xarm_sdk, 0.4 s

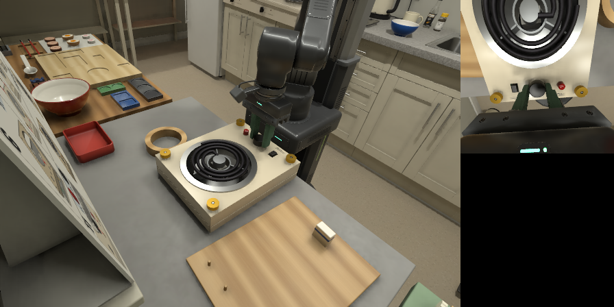R 406 161 938, 0 0 -100, -1 -100 0, 33. Base. Camera 841 507 1345, -53 -55 -65, -76 65 8
arm.set_servo_cartesian([405.8, 160.9, 937.7, 179.9, 0.0, -0.8])
arm.set_gripper_position(254)
base.move(0.0, 0.0, 0.0)

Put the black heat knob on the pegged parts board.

arm.set_servo_cartesian([419.6, 215.0, 968.9, 180.0, -0.1, -2.1])
arm.set_gripper_position(3)
base.move(-0.1, 0.1, 0.0)
